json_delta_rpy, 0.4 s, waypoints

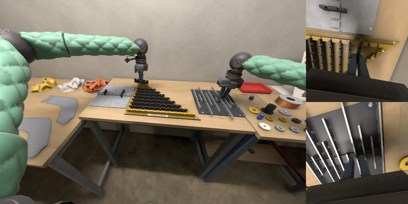R 711 -368 41, 0 -1 -100, -1 -100 1, 16. L 789 161 82, 0 5 -100, 99 -11 -1, 6. Base. Head 6 39. Camera 148 7 415, 77 9 -63, 11 -99 0

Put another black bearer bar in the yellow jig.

{"right": {"position": {"x": -0.3, "y": 0.5, "z": 0.3}}, "left": {"position": {"x": 5.1, "y": -21.1, "z": -19.0}, "rotation": {"roll": 0.3, "pitch": -0.3, "yaw": 6.5}, "grip": 0.00}}
